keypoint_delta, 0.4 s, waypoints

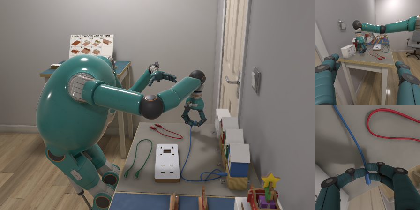R 158 590 1228, -5 100 2, -83 -6 56, 2, tips 0 -12 129, 12 4 131, -12 10 130. L 20 475 1570, 22 7 -97, -97 13 -21, 126, tips 0 75 145, 12 -74 147, -12 -74 147. Base. Camera 623, -1 37 93, 100 2 0

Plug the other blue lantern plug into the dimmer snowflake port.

R524503497472495544493489549t500512492i500489493m500489495 L500500500 B500500500
